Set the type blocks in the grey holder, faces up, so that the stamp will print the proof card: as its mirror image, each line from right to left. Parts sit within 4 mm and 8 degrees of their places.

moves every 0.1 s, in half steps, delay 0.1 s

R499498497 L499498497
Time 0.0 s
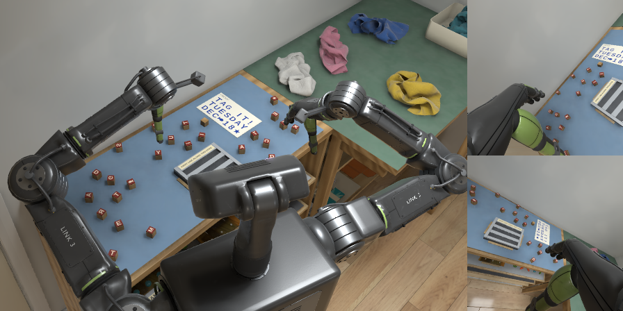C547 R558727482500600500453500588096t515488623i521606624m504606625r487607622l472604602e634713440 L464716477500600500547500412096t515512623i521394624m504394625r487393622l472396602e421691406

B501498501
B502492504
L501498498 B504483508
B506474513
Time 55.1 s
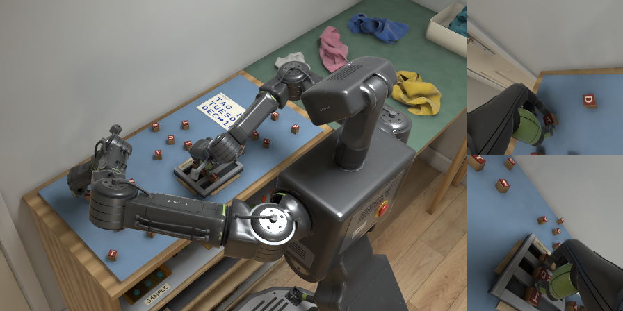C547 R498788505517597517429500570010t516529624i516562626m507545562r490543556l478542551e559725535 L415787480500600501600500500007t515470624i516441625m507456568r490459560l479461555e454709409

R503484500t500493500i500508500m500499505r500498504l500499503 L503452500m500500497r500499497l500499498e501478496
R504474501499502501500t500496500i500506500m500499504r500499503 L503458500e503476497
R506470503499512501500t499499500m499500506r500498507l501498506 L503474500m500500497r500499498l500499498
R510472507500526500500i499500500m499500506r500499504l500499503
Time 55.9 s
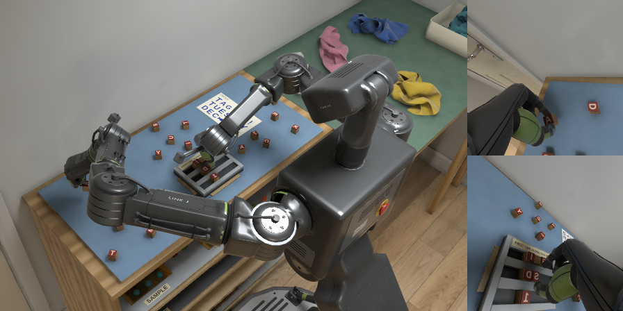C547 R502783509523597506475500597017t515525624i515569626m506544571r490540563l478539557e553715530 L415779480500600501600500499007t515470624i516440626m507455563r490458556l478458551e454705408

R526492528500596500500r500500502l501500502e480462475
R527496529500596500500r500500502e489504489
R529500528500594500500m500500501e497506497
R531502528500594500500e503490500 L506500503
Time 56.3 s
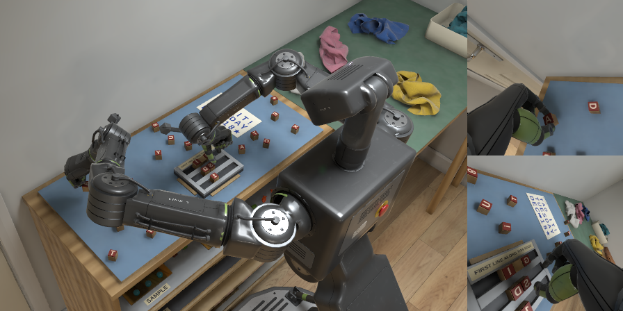C547 R508782515521597489547500588017t515525624i515569626m506544574r490540566l479539559e551711528 L415779480500600501600500499007t515470624i516440626m507455562r490458556l478458551e454704408

R530496526500596500500e510498510 L518496504499504501500
R529496525499596501500e517516522 L540494508499512501500
R531498525499594501500e527520532 L574494519500522500500
R531500525500594500500e537518536 L606498528500530500500
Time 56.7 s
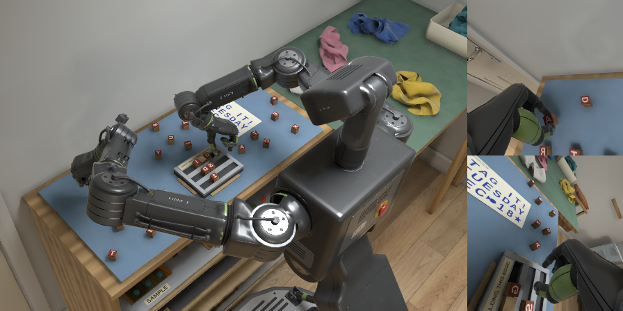C547 R513782520508597477594500535017t515525624i515569626m506544574r490540566l479539559e555711532 L424779483500600501600500490007t515470624i516440626m507455562r490458556l478458551e455703408

R533500526500596500500 L626498534501534501500
R533498524500596500500 L633498535501536501500
R531498522499594501500 L631496535500538500500
R531500522499594501500 L631498535499538499500e508492541
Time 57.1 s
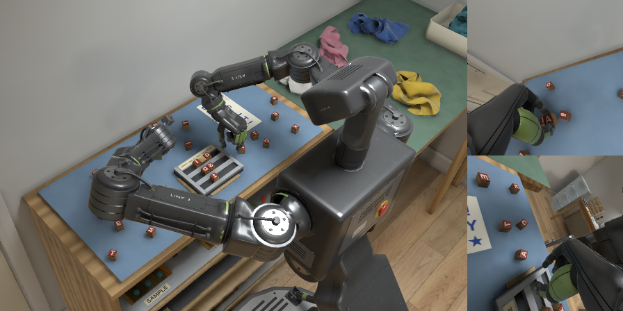C547 R519782525491597478593500463017t515525624i515569626m506544574r490540566l479539559e569714543 L452778491499600501593502463007t515470624i516440626m507455562r490458556l478458551e455702412

R530498521500594500500 L632498537501538499500e513494555
R530500521499594499500 L633498535501538499500e518496562
R529510519499590501500 L628498532500536500500e521498565
R524520518499580501500 L614498530500532500500e523500565
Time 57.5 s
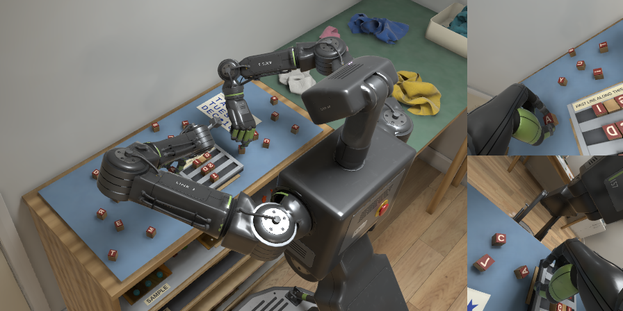C547 R524783531479597489546500411017t515525624i515569626m506544574r490540566l479539559e590715552 L481779499499600502579502439007t515470624i516440626m507455562r490458556l478458551e459700425

R517520511499560501500 L582506522501524499500e519508549
R511516506500538500500 L550514512501516499500
R504508501500516500500 L520512503
R500500497500504500500 L504502499
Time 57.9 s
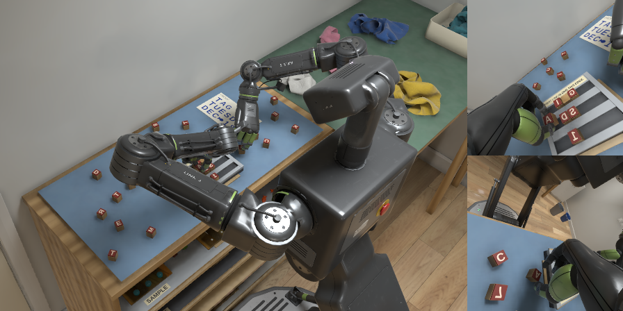C547 R527787533476597495515499401017t515525624i515569626m506544574r490540566l479539559e600716554 L494781502500600502570502429007t515470624i516440626m507455562r490458556l478458551e462702433

hold
hold
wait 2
R499498499 L499498496
hold
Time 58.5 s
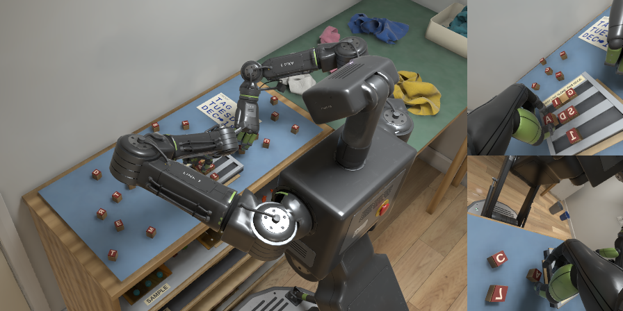C547 R526787533476597495515499401017t515525624i515569626m506544574r490540566l479539559e600716554 L493781502500600502570502429007t515470624i516440626m507455562r490458556l478458551e462702433

L497498497
hold
hold
hold
R500510494500498500500t500505500i501493500 L500510497497500497500
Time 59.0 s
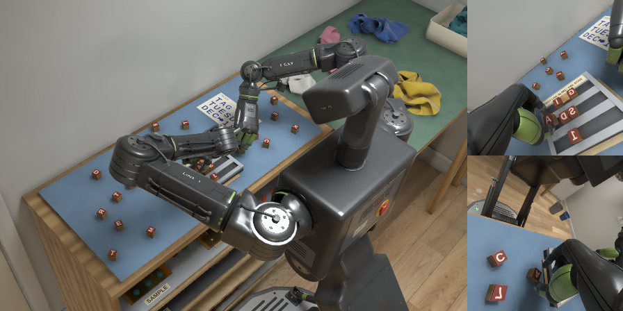C547 R526787533476597495515499401017t515525624i515569626m506544574r490540566l479539559e600716554 L493781502500600502570502429007t515470624i516440626m507455562r490458556l478458551e462702432

R500522494 L499522499496500496500
R501522496500498500500t500505500i501493500 L501526501497500497500
R501512496t500505500i500493500 L506520503
Rt500504500i500494500 L506516503
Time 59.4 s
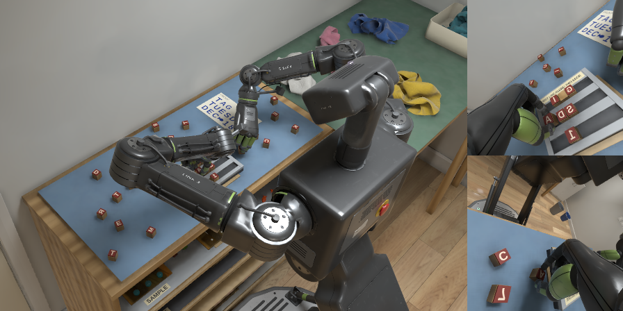C547 R526791532476597495517499401009t515529625i516562626m506544574r490540566l479539559e599718554 L493785502502600500570499429007t515470624i516440626m507455562r490458556l478458551e462705434

Rt500503499i500495498 L504512501
Rt501509497i502491496m500500498r500500498l500500499 L503506500
Rt501514495i502487494m500500497r500500497l500500497
Rt501515495i502487495
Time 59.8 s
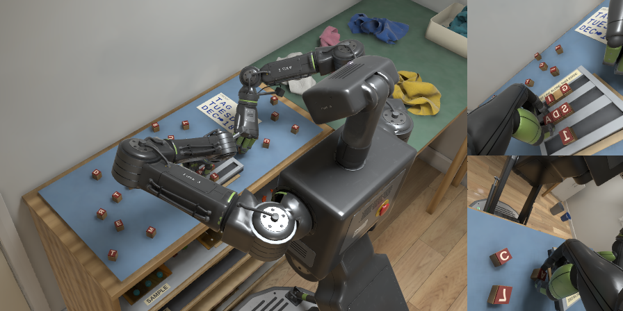C547 R526791532476597495517499401008t515529624i516560625m506544573r490540565l479539559e599718554 L494788503502600500570499429007t515470624i516440626m507455562r490458556l478458551e462707435

Rt501515496i502486496m500500497r500500497
Rm500500497r500500497l501501498 Lt502490497i502511496
R501488499m500500497l501501498 Lt501497499i501504499
R499476499m500500497r500500497l501501498 Lt500501500i500499500
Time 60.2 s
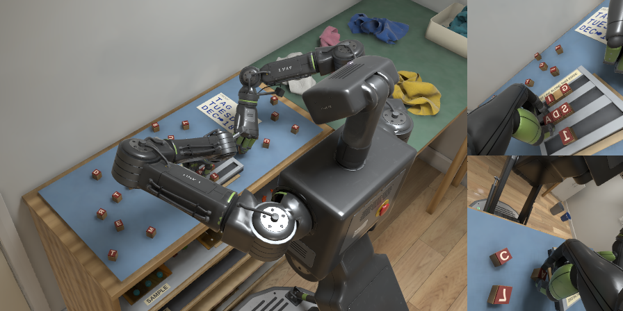C547 R526791532476597495517499401007t515530624i516560626m506544570r490540561l479540556e599718554 L494788503502600500570499429007t515470624i516440626m507455562r490458556l478458551e462707435

R493462496500496500500m500500497l500500498 L501498499t500503500i499497500
R487456493500490500500m500500497r500501497l500500498 L501494499t500505500i499495500
R476454488500480500500 L500484497t500507500i499491499m500501505r500501502l501502504e503486500
R464458485500472500500m500500497l500501498 L497474497t500503500i500493500m500501504r500502506l500501503
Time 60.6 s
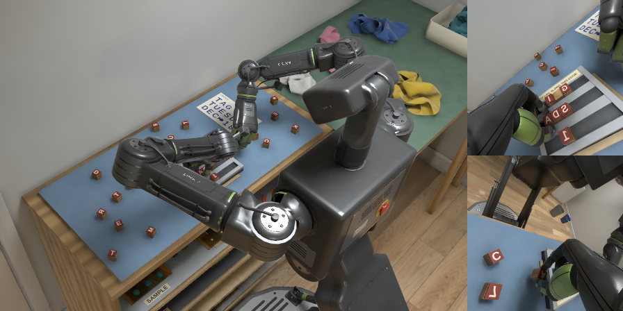C547 R524784532476597493522499402007t515530624i516560626m506544566r490541558l479540553e596715554 L494787503502600500571498429013t515474624i515436626m507455563r490458556l478458551e462706435

R455474481500466500500t502514496r499501498 L485470507500508500500i500496500m499501508r500500505l501502506
R450490479500462500500 L465470522500520500500t500498500m499501506r500501503
R450498479500460500500 L431484542500536500500m499500506r500500502l500500503e485486463
R453498479500462500500m500501499r500502499 L403496559501550501500i500501500m500501503r500500502l500500502e487494468
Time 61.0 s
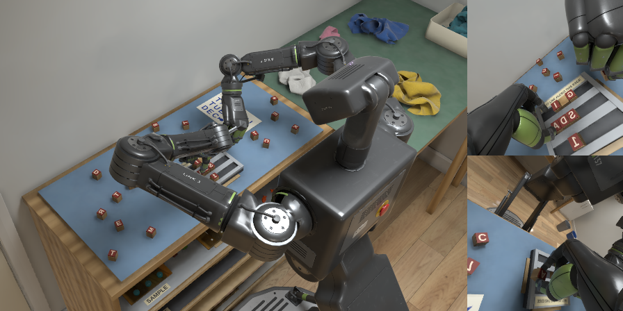C547 R514779528479597487547498412007t515530624i516560626m507544564r490542556l478541551e578715548 L488782507502600499562498422017t515476624i515430626m506457571r490459562l479461557e460702430

R460498484500468500500 L402506558501552501500m500500502r500500502l500500502e491504480
R467498488501476499500 L413512552501548501500m500500502r500500502e500506503
R477500489501480499500 L426514548503542503500r500500502e506508517
R484506490500484500500 L442514539504532501500e506516520
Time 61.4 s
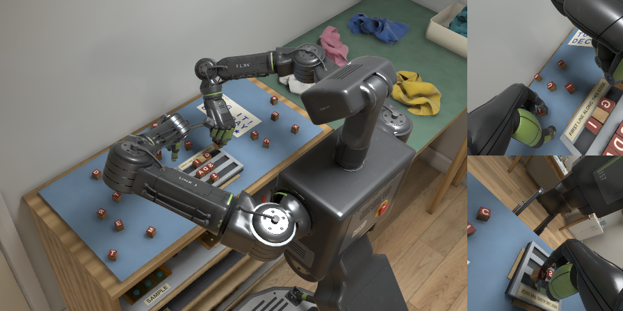C547 R506779524483597482566498425008t515530624i516560626m507545563r490543556l478541551e565716541 L468783519501600499530499404016t515475624i515431626m506457574r490459564l478461559e460702429

R490512493500488500500 L462514525504520501500r500501501l500500501
L483506512503510503500r500501501
hold
hold
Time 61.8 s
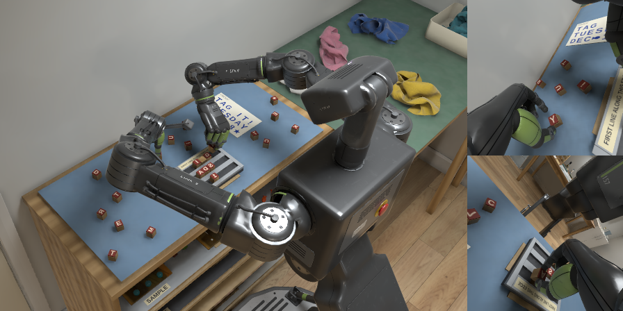C547 R503781523485597481571497430008t515530624i516560626m507545563r490543556l478541551e562718538 L460786524500600501517501401016t515475624i515431626m506457574r490460566l478461560e460705431

R503498500
hold
hold
hold
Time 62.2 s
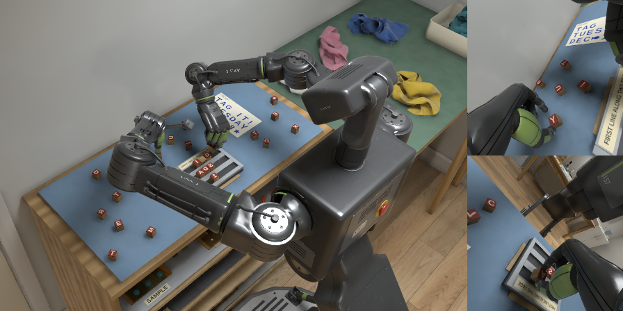C547 R503781523484597481571497430008t515530624i516560626m507545563r490543556l478541551e562718538 L460786524499600501517501401016t515475624i515431626m506457574r490460566l478461560e460705431

R503500500 L504498499
hold
L504498499
hold
Lt500499500i500503500
R501506499 L503508500t500496500i500506500
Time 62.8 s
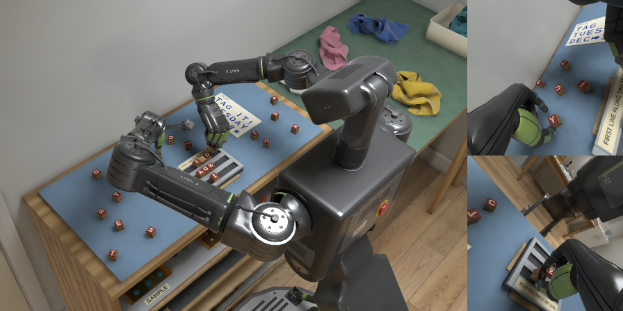C547 R503781524484597481571498430008t515530624i516560626m507545563r490543556l478541551e562718538 L460786524499600501517501401016t515475624i515431626m506457574r490460566l478461560e460705431

R503518497501502501500 L503520503
R501522496 L501522501500498500500t500496500i500506500
R500520494501502501500 L503516500t500496500i500506500
R499518496 L504506499i501506500
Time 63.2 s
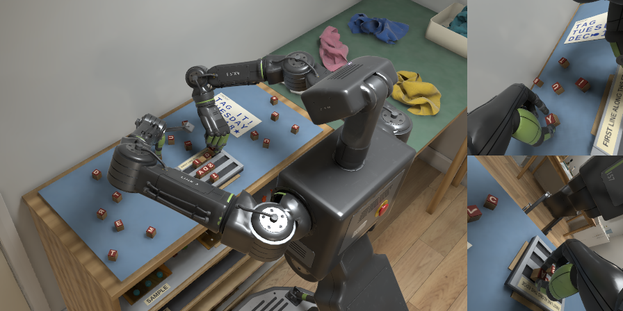C547 R503785523484597482570498429008t515530624i516560626m507545563r490543556l478541551e562720538 L460790525500600501518501402009t515471624i515437626m506457574r490460566l478461560e461708432

R500514497 L503502497t500501500i500503499
R500508497 Lt500495498i501507497m500500499r500500499l501500499
Lt501489497i502512496m500500497r500500497l501500497
Lt502484496i502513496
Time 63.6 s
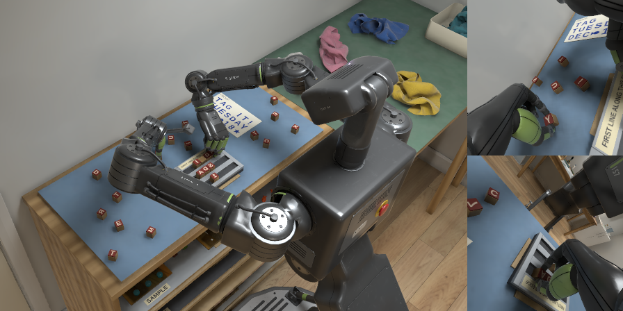C547 R503788523483597482570499429008t515530624i516560626m507545563r490543556l478541551e561722537 L461791525500600501518501402007t515471624i516441625m506457573r490460565l479461559e461708432

Lm500500497r500500497
Rt501513496i502487495 Lm500500497r500500497l500500497
Rt501506498i501494498 L503490500m500500497
Rt500499500i500501500 L503480500m500500497r500500497
